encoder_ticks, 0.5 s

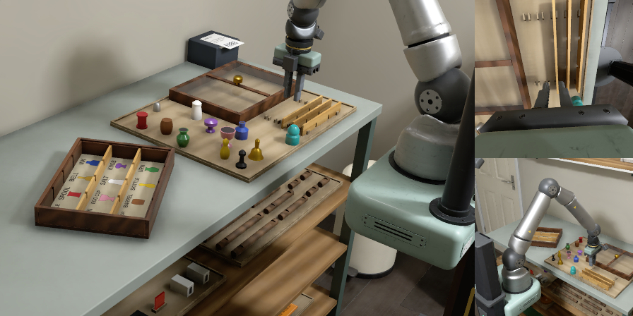R joints 10 31 -15 114 13 36 55, 470 -174 90, 0 0 -100, -100 -2 0, 18. Torso joints 526. Camera -344 1392 834, 46 -75 -47, -83 -56 8
2159,2403,1877,3349,2200,2458,2677,18,526

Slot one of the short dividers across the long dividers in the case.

2235,2455,1878,3313,2214,2444,2613,18,526
